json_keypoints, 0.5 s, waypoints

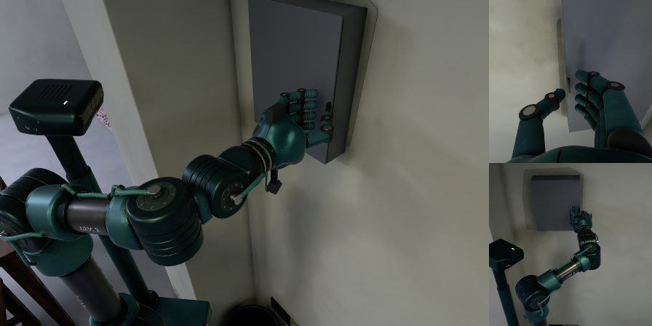R 445 215 1502, 60 80 0, -80 60 0, 15, tips 0 -18 144, 35 15 147, 12 15 147, -12 15 147, -35 15 147. Camera 401 -311 1818, -14 76 -63, 99 13 -7
{"arm": {"points": [372.1, 119.3, 1502.9, 458.6, 204.3, 1502.3, 430.4, 225.6, 1502.5], "thumb": [0.0, -18.1, 144.3], "index": [34.5, 15.4, 146.6], "middle": [11.5, 15.4, 146.6], "ring": [-11.5, 15.4, 146.6], "little": [-34.5, 15.4, 146.6]}}

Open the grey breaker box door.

{"arm": {"points": [387.5, 134.7, 1500.4, 467.9, 224.3, 1499.9, 451.9, 236.4, 1500.0], "thumb": [0.0, -9.9, 144.3], "index": [34.5, 6.5, 146.7], "middle": [11.5, 6.5, 146.7], "ring": [-11.5, 6.5, 146.7], "little": [-34.5, 6.5, 146.6]}}
